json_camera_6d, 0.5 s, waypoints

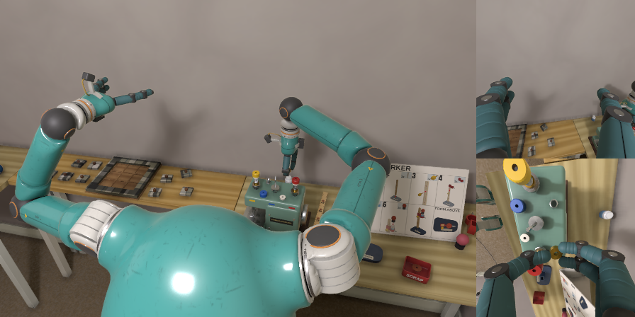R 169 42 1223, 4 81 58, 30 -57 77, 10, tips 0 -15 129, 12 12 131, -12 11 131. L -311 -193 1000, 40 -49 77, 91 22 -34, 126, tips 0 75 145, 12 -74 147, -12 -74 147. Base. Camera 985, -4 -81 -59
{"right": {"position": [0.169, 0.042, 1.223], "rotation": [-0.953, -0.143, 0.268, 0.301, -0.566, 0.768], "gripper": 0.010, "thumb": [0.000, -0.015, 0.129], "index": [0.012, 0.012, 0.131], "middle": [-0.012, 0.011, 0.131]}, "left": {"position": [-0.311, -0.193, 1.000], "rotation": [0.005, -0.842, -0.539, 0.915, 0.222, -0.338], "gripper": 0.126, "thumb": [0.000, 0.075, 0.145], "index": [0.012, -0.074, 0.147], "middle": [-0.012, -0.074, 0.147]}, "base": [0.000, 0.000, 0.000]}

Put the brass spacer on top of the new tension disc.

{"right": {"position": [0.134, 0.044, 1.200], "rotation": [-0.952, -0.142, 0.270, 0.302, -0.565, 0.768], "gripper": 0.000, "thumb": [0.000, -0.012, 0.128], "index": [0.012, 0.009, 0.129], "middle": [-0.012, 0.010, 0.129]}, "left": {"position": [-0.311, -0.193, 1.000], "rotation": [0.007, -0.842, -0.539, 0.914, 0.223, -0.338], "gripper": 0.126, "thumb": [0.000, 0.075, 0.145], "index": [0.012, -0.074, 0.147], "middle": [-0.012, -0.074, 0.147]}, "base": [0.000, 0.000, 0.001]}
